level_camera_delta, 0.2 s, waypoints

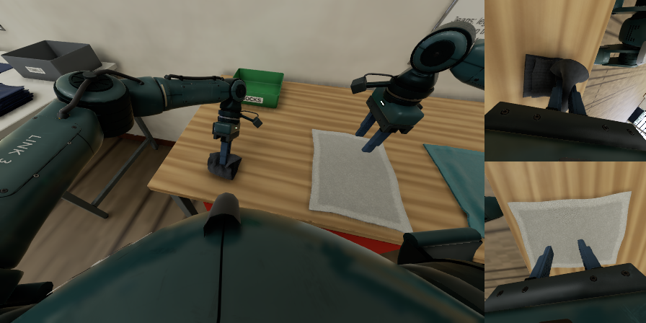R 325 303 309, 0 100 1, 13 -1 99, 48. L -57 409 326, -15 83 -54, -23 -56 -80, 12. Base. Head -5 52. Camera 1275, 0 79 61, 100 0 0

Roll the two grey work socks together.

R500500500 L502505507500500500510
